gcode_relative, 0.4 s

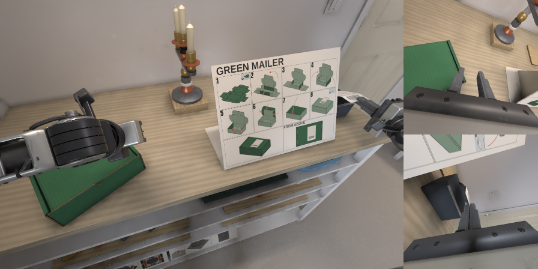R 508 -649 115, 100 -5 -5, 5 0 100, 0. L 472 93 143, 70 -11 -70, -1 -99 14, 30. Base. Head -12 46. Camera 118 -17 483, 68 -15 -72, -21 -98 0

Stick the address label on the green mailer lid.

T1 G91 G1 X-54.9 Y2.6 Z32.1 A0.0 B0.0 C0.0 S0.0
